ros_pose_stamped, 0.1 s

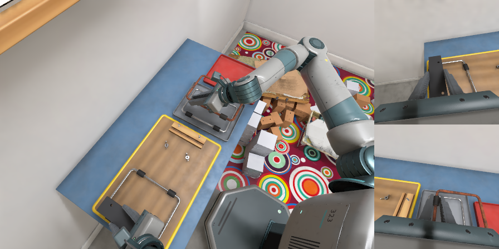R 635 -236 95, 67 4 -74, 4 -100 -2, 20. L 585 256 120, 68 3 -74, 4 -100 0, 47. Camera 442 141 735, 22 -38 -90, -84 -55 3
right_pose: {position: {x: 0.6347, y: -0.2364, z: 0.0945}, orientation: {x: -0.932, y: -0.016, z: -0.361, w: 0.017}}
right_gripper: {position: 0.0199}
left_pose: {position: {x: 0.5851, y: 0.2564, z: 0.1203}, orientation: {x: -0.932, y: -0.019, z: -0.363, w: 0.007}}
left_gripper: {position: 0.0470}

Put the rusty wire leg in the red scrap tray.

right_pose: {position: {x: 0.6299, y: -0.3171, z: 0.0951}, orientation: {x: -0.933, y: -0.015, z: -0.358, w: 0.020}}
right_gripper: {position: 0.0000}
left_pose: {position: {x: 0.5850, y: 0.2567, z: 0.1205}, orientation: {x: -0.932, y: -0.020, z: -0.363, w: 0.007}}
left_gripper: {position: 0.0362}
